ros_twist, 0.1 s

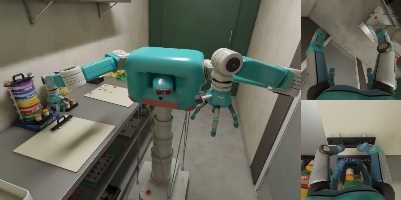R 254 -624 110, 0 -1 -100, 70 -72 0, 40, tips 0 -27 123, 26 0 123, 0 27 123, -27 0 123. L 408 278 340, 0 0 -100, 0 -100 0, 126, tips 0 73 123, 73 0 123, 0 -73 123, -73 0 123. Base. Camera 959 226 696, -83 -28 -47, -32 95 0

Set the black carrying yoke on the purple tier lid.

right_twist: {linear: {x: 0.004, y: 0.002, z: -0.122}, angular: {x: 0.00, y: 0.00, z: 0.00}}
right_gripper: {position: 0.040}
right_thumb: {thumb_x: 0.000, thumb_y: 0.000, thumb_z: 0.000}
right_index: {index_x: 0.000, index_y: 0.000, index_z: 0.000}
right_middle: {middle_x: 0.000, middle_y: 0.000, middle_z: 0.000}
right_ring: {ring_x: 0.000, ring_y: 0.000, ring_z: 0.000}
left_twist: {linear: {x: 0.000, y: 0.000, z: 0.000}, angular: {x: 0.00, y: 0.00, z: 0.00}}
left_gripper: {position: 0.126}
left_thumb: {thumb_x: 0.000, thumb_y: 0.000, thumb_z: 0.000}
left_index: {index_x: 0.000, index_y: 0.000, index_z: 0.000}
left_middle: {middle_x: 0.000, middle_y: 0.000, middle_z: 0.000}
left_ring: {ring_x: 0.000, ring_y: 0.000, ring_z: 0.000}
cmd_vel: {linear: {x: 0.000, y: 0.000}, angular: {z: 0.00}}
